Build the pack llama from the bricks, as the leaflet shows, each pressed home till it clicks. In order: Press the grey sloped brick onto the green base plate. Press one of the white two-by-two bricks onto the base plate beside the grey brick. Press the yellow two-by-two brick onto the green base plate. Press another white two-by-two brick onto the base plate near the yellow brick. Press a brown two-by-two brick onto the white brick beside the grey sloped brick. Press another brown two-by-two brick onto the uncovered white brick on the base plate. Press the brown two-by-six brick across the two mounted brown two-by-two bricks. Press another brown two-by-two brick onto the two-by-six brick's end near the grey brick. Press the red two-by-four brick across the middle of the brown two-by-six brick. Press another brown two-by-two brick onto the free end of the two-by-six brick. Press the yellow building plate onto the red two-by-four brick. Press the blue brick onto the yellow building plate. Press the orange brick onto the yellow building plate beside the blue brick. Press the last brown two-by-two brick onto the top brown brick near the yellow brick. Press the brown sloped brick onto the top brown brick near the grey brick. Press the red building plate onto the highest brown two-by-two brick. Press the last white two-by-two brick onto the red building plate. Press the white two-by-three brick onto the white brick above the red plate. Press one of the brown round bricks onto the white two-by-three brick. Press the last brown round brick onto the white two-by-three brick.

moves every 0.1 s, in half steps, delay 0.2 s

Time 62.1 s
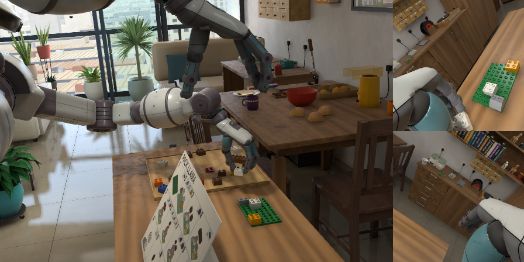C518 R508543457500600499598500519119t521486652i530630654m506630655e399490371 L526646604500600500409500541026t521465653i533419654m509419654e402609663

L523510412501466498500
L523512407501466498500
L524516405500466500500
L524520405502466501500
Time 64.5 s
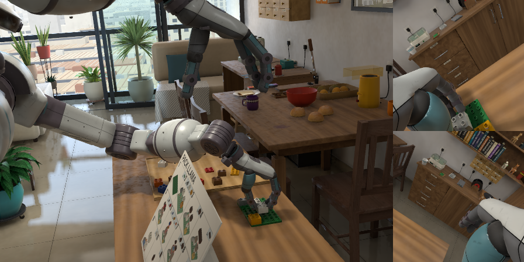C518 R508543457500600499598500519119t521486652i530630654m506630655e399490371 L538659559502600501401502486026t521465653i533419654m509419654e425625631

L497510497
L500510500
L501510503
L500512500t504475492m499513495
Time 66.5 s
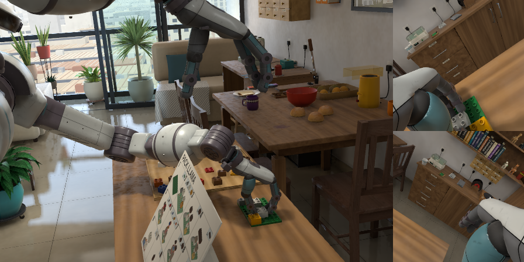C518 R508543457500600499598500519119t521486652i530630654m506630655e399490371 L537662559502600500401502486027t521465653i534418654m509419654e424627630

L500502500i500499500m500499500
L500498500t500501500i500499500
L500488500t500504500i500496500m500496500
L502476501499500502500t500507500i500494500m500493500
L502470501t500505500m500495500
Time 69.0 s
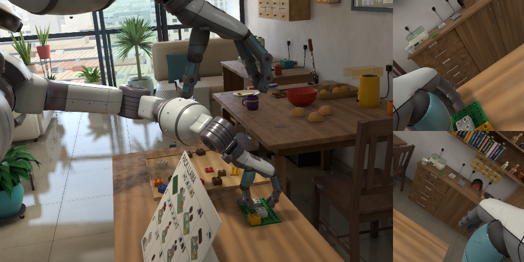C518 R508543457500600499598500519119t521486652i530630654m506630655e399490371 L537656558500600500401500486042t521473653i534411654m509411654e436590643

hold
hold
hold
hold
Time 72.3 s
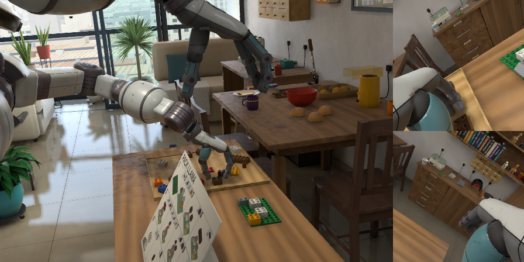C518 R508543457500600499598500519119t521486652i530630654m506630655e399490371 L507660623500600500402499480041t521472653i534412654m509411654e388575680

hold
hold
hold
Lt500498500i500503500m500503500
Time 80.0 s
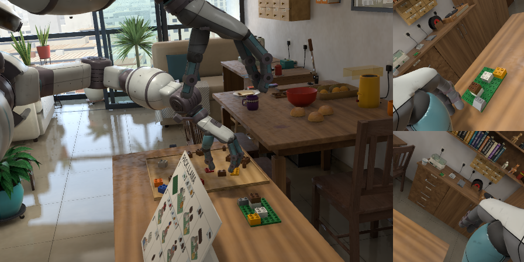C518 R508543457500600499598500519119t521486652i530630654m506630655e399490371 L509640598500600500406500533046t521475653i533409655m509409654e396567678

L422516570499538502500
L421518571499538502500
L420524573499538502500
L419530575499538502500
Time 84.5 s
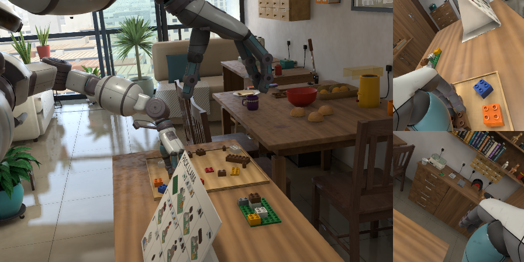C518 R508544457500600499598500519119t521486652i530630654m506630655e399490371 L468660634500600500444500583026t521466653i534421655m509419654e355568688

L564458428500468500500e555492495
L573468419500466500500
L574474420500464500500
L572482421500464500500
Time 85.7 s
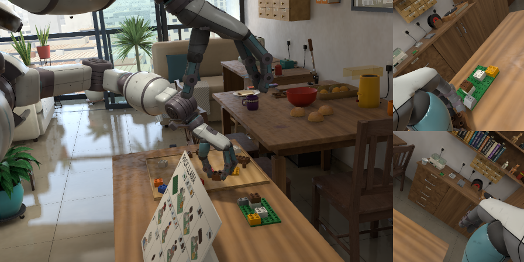C518 R508543457500600499598500519119t521486652i530630654m506630655e399490371 L508645589500600500403500524026t521466653i534421655m509419654e399570677

L574510417500464500500e604526423
L574512417500466500500e601526415
L573514419503468499500e594524411
L561522431503474499500e577524419
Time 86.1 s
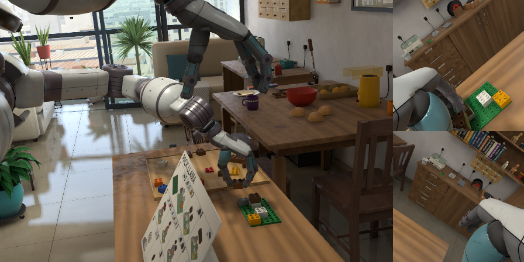C518 R508544457500600499598500519119t521486652i530630654m506630655e399490371 L524646573500600499400500499026t521466653i534421655m509419654e420575663

L548526445503482499500e558522432
L529524467501490498500
L514522484
L504512495
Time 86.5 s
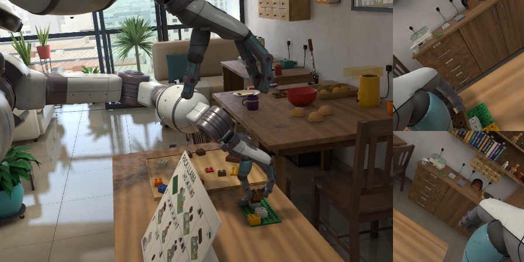C518 R508544457500600499598500519119t521486652i530630654m506630655e399490371 L536649559500600500402500482026t521466653i534421655m509419654e437579646

hold
L500502500
hold
hold
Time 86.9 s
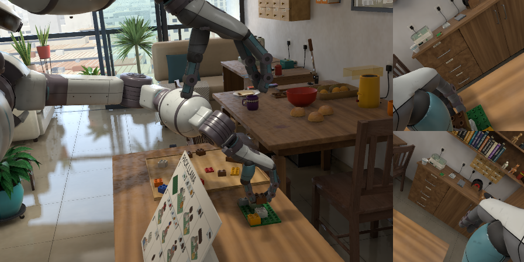C518 R508543457500600499598500519119t521486652i530630654m506630655e399490371 L537651558501600500402501482026t521466653i534421655m509419654e439581643

hold
hold
L498504499500498500500
L498508499498496499500
L498512499
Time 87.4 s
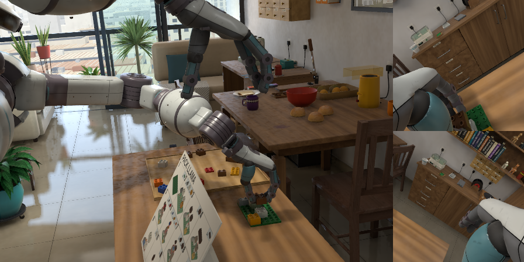C518 R508544457500600499598500519119t521486652i530630654m506630655e399490371 L537652558501600500402501482026t521466653i534421655m509419654e438581643

L500512500
L500512500
L500512500
L499512502
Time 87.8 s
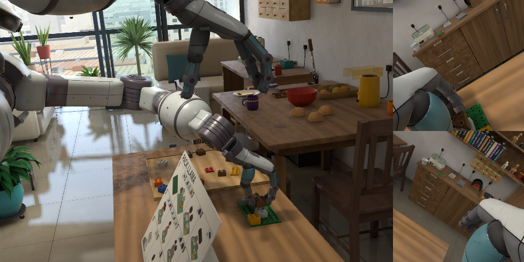C518 R508544457500600499598500519119t521486652i530630654m506630655e399490371 L537654558501600499402501480026t521466653i534421655m509419654e438583643

L502512501
L503510503
L503510503
L503510503
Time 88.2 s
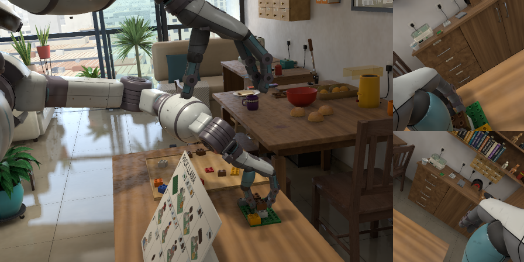C518 R508544457500600499598500519119t521486652i530630654m506630655e399490371 L537656558501600499402501480026t521466653i534421655m509419654e438584643

L503512503
L500512500
L497514501e503498499
L497518501e501500498
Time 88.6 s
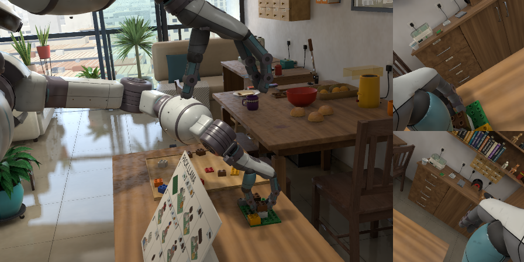C518 R508543457500600499598500519119t521486652i530630654m506630655e399490371 L537658559501600499402501480026t521466653i534421655m509419654e438585643

L497522501
L497524501
L496524500
L496526500
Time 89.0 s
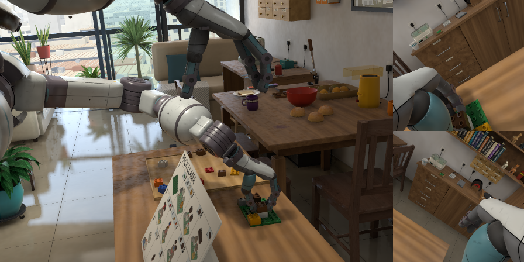C518 R508543457500600499598500519119t521486652i530630654m506630655e399490371 L537659559502600499402502480026t521466653i534421655m509420654e438585643

R504502500 L502502501
hold
hold
hold
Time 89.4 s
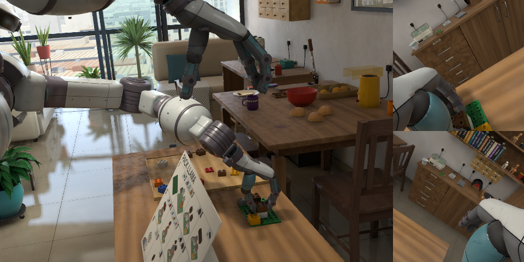C518 R508544457500600499598500519119t521486652i530630654m506630655e399490371 L537659559501600499402501480026t521466653i534421655m509419654e438585643

L498504499
hold
L498502499t502484496i499508498m500507498
Lt500497500i500501500m500501500
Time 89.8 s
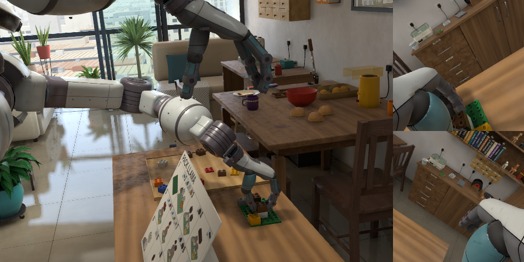C518 R508544457500600499598500519119t521486652i530630654m506630655e399490371 L537659559502600499402501480026t521466653i534421655m509420654e438585643

Lt500501500i500499500m500499500
hold
L498502499t500500499i500499500
Lt500501500m500499500
L500496500t500504500i500496500m500496500
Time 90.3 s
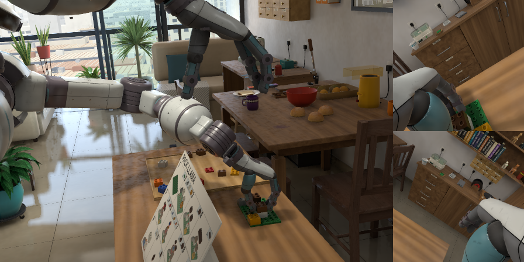C518 R508544457500600499598500519119t521486652i530630654m506630655e399490371 L537659559501600499402501480029t521468653i534419655m509418654e438585643

L500484500t500508500i500489499m500491500
L501466507500498500500
L498446523500492500500t500503500i500494500e495468515
L497436545502488501500i500499500m500499500
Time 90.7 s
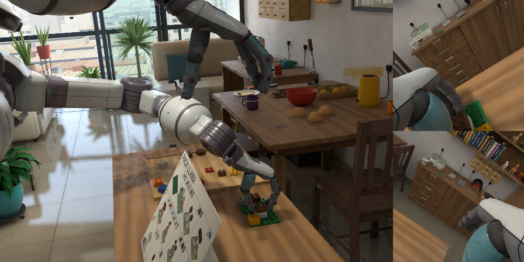C518 R508544457500600499598500519119t521486652i530630654m506630655e399490371 L537658558501600499402501480038t521472653i534414655m509413654e438585643

L498438572502484501500
L496456595501482503500e466474546
L495468606499480502500e459476550
L493478609499478502500e457480546
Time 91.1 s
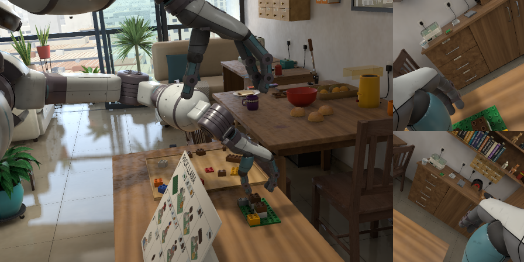C518 R508544457500600499598500519119t521486652i530630654m506630655e399490371 L537646567501600500404501472047t521475653i534409654m509409654e435579648

L494486612500478500500e456488543
R500500500 L494490612502476501500e457490540
L493500611502476501500e460494534
L497498611502476501500e461492533
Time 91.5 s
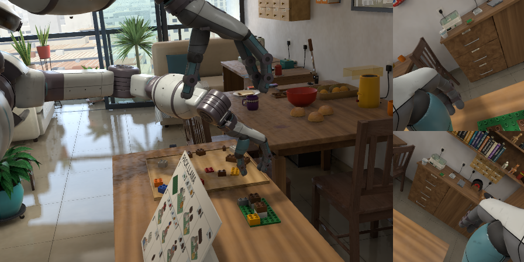C518 R508543457500600499598500519119t521486652i530630654m506630655e399490371 L536640590501600499409501458046t521475653i534409654m509409654e426574658

L497504611502476501500e462496529
L494508612502476501500e463498527
L494508612500476500500e464498525
L493512611500476500500e468500522
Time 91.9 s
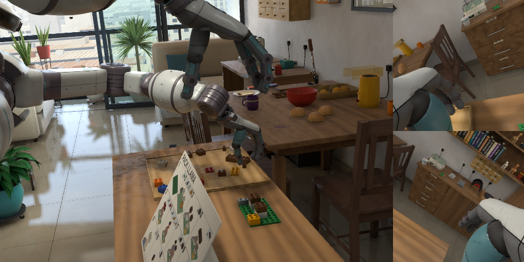C518 R508544457500600499598500519119t521486652i530630654m506630655e399490371 L534640613500600500418500443046t521475653i534409654m509409654e418573665

L493516609502478501500e472502518
L495518610502478501500e473502516
L496520608502478501500e476502513
L494526608502480501500e479506512
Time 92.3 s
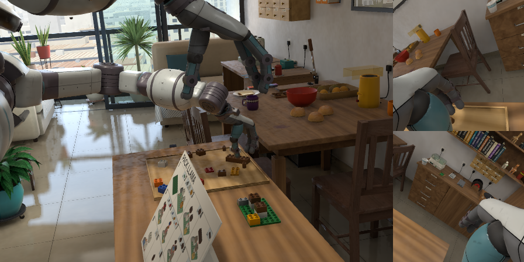C518 R508544457500600499598500519119t521486652i530630654m506630655e399490371 L533642637500600500429500430046t521475653i534409654m509409654e410573670

L495528606500480500500e482506509
L495532597500482500500e486508507
L495532582501486498500
L495532559503492499500
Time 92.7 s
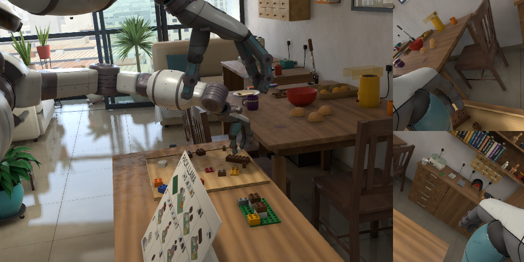C518 R508544457500600499598500519119t521486652i530630654m506630655e399490371 L532648659499600499440499420046t521475653i534409654m509409654e406574672

L497526534
L500516513
L500510504
hold
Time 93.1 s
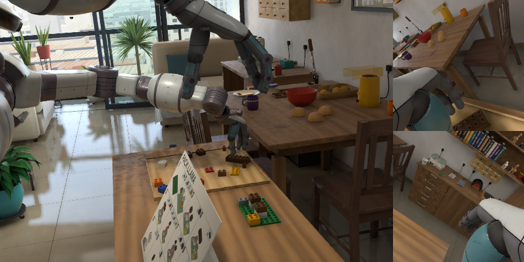C518 R508544457500600499598500519119t521486652i530630654m506630655e399490371 L531654673500600500446500416046t521475653i534409654m509409654e404577673

L500500500500500500500
hold
L500502500
L499510497
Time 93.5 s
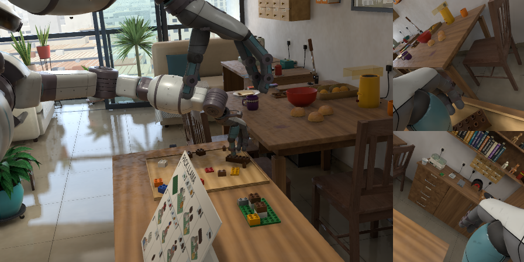C518 R508544457500600499598500519119t521486652i530630654m506630655e399490371 L531655673500600500446500416046t521475653i534409654m509409654e404577673

L499520497
L501532498
L500534500
L500526500
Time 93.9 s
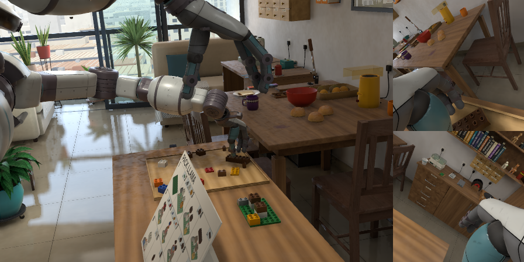C518 R508544457500600499598500519119t521486652i530630654m506630655e399490371 L531657673500600500446500416046t521475653i534409654m509409654e405578672

L500516500
Le503496499
hold
hold
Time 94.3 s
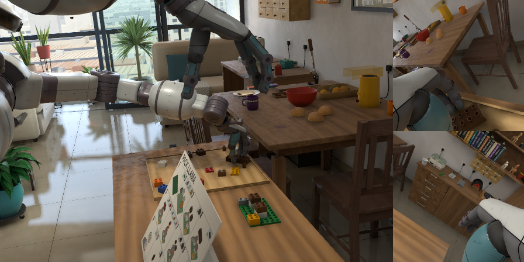C518 R508544457500600499598500519119t521486652i530630654m506630655e399490371 L531662673500600500446500416046t521475653i534409654m509409654e405581672

hold
Lt500498500i500502500m500502500
Lt500495500i500504500m500505500
L499500502i500504500
Lt500496500i500504500m500505500
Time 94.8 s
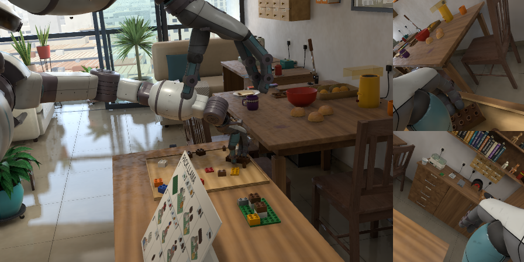C518 R508544457500600499598500519119t521486652i530630654m506630655e399490371 L531662673500600500446500416046t521475653i534409654m509409654e406580672

Lt500497500i500504500m500505500
Lt500497500i500504500m500505500
Lt500497500i500504500m500505500
Lt500497500i500504500m500505500
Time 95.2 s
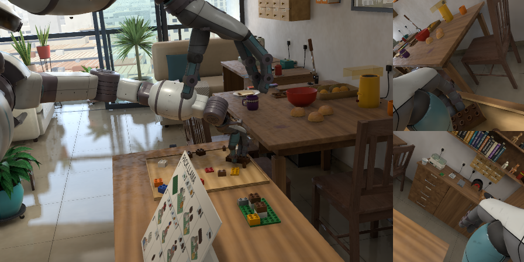C518 R508544457500600499598500519119t521486652i530630654m506630655e399490371 L531662673500600500446500416035t521470653i534414654m509416654e405580672

Lt500501500i500504500m500499500
Li500501500m500499500
Lt501491498i499502499m500504498
Lt502480496i499507498m499510497
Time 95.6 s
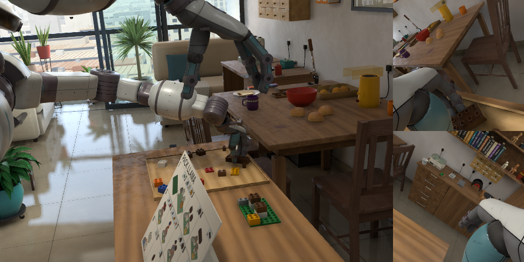C518 R508544457500600499598500519119t521486652i530630654m506630655e399490371 L531662673500600500446500416030t521469653i534419655m509419655e405580672

Lt503472492i498512497m499514495
hold
Li498513496m499514495
hold
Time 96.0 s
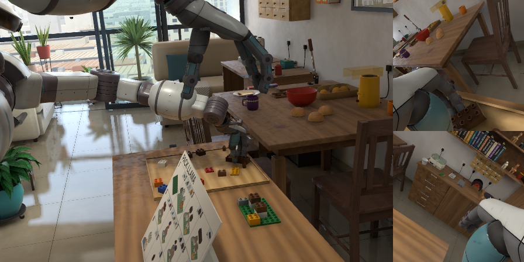C518 R508544457500600499598500519119t521486652i530630654m506630655e399490371 L531662673500600500446500416026t522466653i534419654m509420654e405580672

Lt502475492
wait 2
L501488498
L500472496
L499448482500506500500
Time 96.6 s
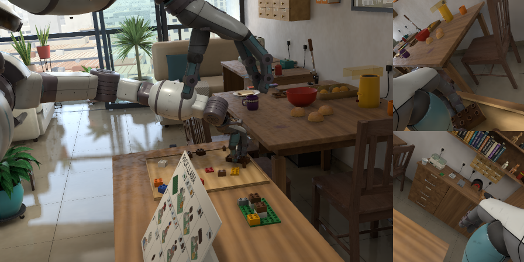C518 R508544457500600499598500519119t521486652i530630654m506630655e399490371 L531662673500600500446500416026t522466653i533420654m509420654e405580672

L500432462500514500500
L504428434500520500500e495472506
L504440409499524502500e506472501
L507456395499526502500e513484495
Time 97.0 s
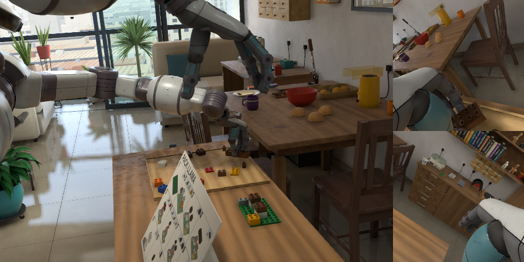C518 R508544457500600499598500519119t521486652i530630654m506630655e399490371 L531653669500600500442500419026t522466653i533420654m509420654e404577673

L505470390500526500500e514492493
L506478386500528500500e520494490
L506482388499528502500e524494487
L505490385497528501500e527500484
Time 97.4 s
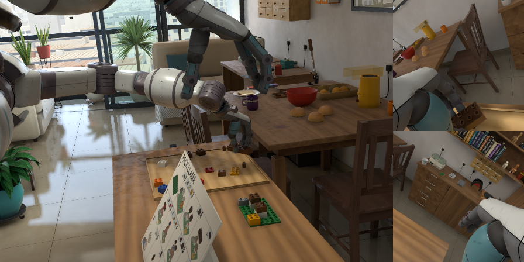C518 R508544457500600499598500519119t521486652i530630654m506630655e399490371 L532643649500600501428500430026t522466653i533420654m509420654e406573673

L505492385498528499500t501474492e528502482
L505498385500530500500e532504479
L505500384500530500500e536504475
L505504385497528501500e537506473
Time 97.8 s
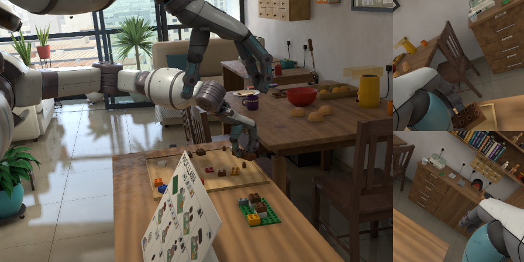C518 R508544457500600499598500519119t521486652i530630654m506630655e399490371 L533640625500600501416500446026t521466653i533420654m509420654e411572669

L505504385497528501500e540508470
L505510385498528499500e542512466
L505514385498526499500e544512463
L506518388500524500500e545512459
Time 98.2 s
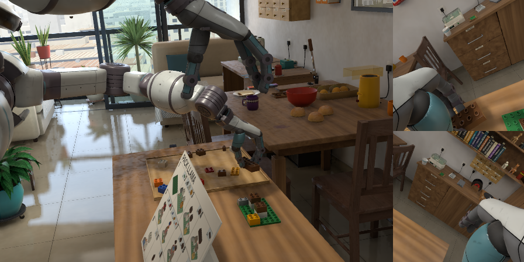C518 R508544457500600499598500519119t521486652i530630654m506630655e399490371 L534641601500600501406500465026t521466653i533420654m509420655e419574664

L504524392500522500500e544516457
L503526407498518499500e538520460
L505526427498514499500e529518467
L500528456
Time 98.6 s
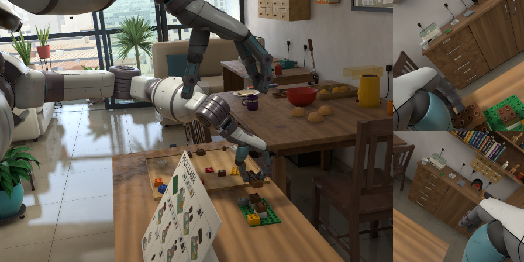C518 R508544457500600499598500519119t521486652i530630654m506630655e399490371 L535645577500600501402500482026t521466653i533420654m509420655e429576655

L500518476
L499512493
hold
hold
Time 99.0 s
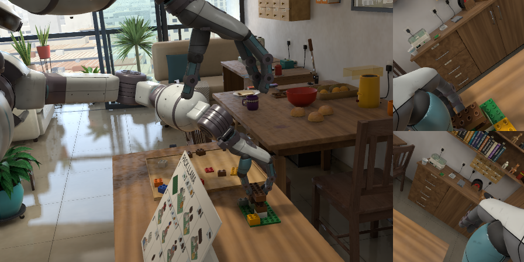C518 R508544457500600499598500519119t521486652i530630654m506630655e399490371 L536650566500600500401500488026t521466653i533420654m509420655e433580650

hold
hold
L498504499
L498506499
L500510500
